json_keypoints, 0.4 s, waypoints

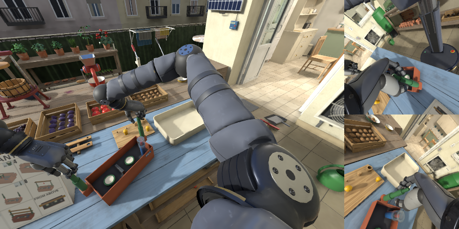R 572 -286 240, -1 0 -100, 2 -100 0, 27, tips 15 26 125, 24 68 125, 6 68 126, -10 41 65, -21 39 59. L 518 47 241, 0 1 -100, 72 69 1, 27, tips 15 -26 125, 23 -67 125, 7 -69 126, -10 -40 66, -22 -39 59. Base. Head -46 40. Camera 109 -60 681, 53 -55 -65, -72 -69 0
{"right": {"points": [572.7, -285.6, 359.9, 571.5, -262.2, 239.9, 572.3, -309.1, 239.9], "thumb": [14.9, 25.9, 124.9], "index": [23.9, 67.8, 125.5], "middle": [5.9, 67.9, 125.6], "ring": [-10.0, 40.6, 65.4], "little": [-21.2, 39.5, 59.1]}, "left": {"points": [518.5, 45.8, 361.0, 535.2, 63.2, 241.2, 501.4, 30.9, 240.9], "thumb": [14.7, -26.3, 124.7], "index": [23.4, -67.2, 125.2], "middle": [6.5, -68.8, 125.7], "ring": [-9.9, -40.4, 65.7], "little": [-21.6, -39.4, 59.4]}, "base": [0.0, 0.0, 0.000], "head": [-0.803, 0.706]}

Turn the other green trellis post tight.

{"right": {"points": [572.1, -285.4, 359.9, 554.6, -270.4, 239.9, 588.3, -302.1, 240.0], "thumb": [15.0, 25.9, 124.9], "index": [23.9, 67.7, 125.6], "middle": [6.0, 67.5, 125.5], "ring": [-10.0, 40.5, 66.2], "little": [-20.7, 39.5, 59.5]}, "left": {"points": [517.3, 47.7, 361.6, 518.7, 70.5, 241.7, 516.6, 25.0, 241.6], "thumb": [14.9, -26.3, 124.7], "index": [23.3, -66.9, 125.3], "middle": [6.5, -65.9, 124.6], "ring": [-9.9, -40.4, 65.8], "little": [-20.9, -39.3, 58.7]}}
